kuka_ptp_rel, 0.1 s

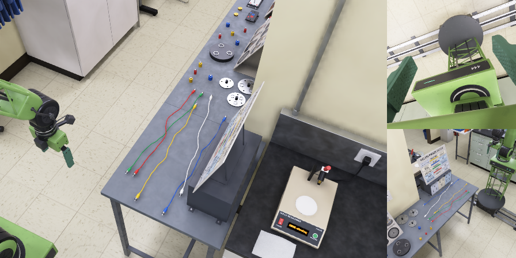R joints 8 0 147 0 34 0, 391 -42 438, 0 0 -100, -12 -99 0, 104. Torso joints 816. Base. Camera -82 -691 1509, 58 21 -79, 41 -91 5

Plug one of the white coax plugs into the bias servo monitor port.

PTP_REL {A1 -0.27, A2 0.14, A3 -0.08, A4 -0.10, A5 0.00, A6 0.36}
SET_base({forward 0.0, left -20.4, turn_left -0.06})
